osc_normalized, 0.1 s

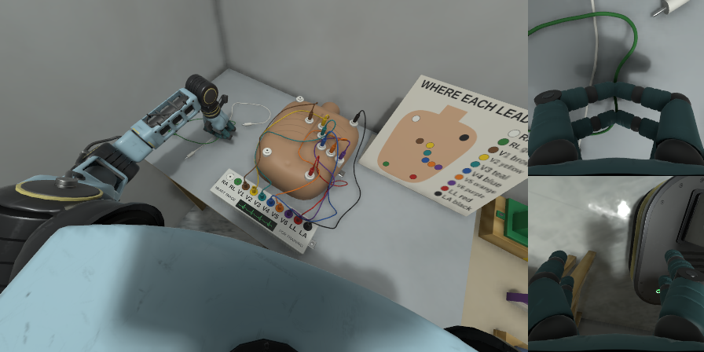R -52 -290 429, -5 0 -100, -5 100 0, 112, tips 19 -66 131, 19 66 131, -19 66 131, -19 -66 131. L 512 337 799, 14 -1 -99, -8 -100 0, 0, tips 19 3 110, 19 -7 111, -19 -5 109, -19 5 109. Base. Head 20 62. Camera 111 22 1359, 44 16 -88, 33 -94 0

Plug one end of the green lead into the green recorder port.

[0.000, 0.000, 0.000, 0.000, 0.000, 0.000, -1.00, 0.000, 0.000, 0.000, 0.000, 0.000, 0.000, 0.000, 0.000, 0.000, 0.000, 0.000, 0.000, -0.060, -0.009, -0.001, -0.002, 0.000, 0.124, 1.00, 0.000, 0.000, 0.000, 0.000, 0.000, 0.000, 0.000, 0.000, 0.000, 0.000, 0.000, 0.000, 0.000, 0.000, 0.000, 0.000, 0.000]
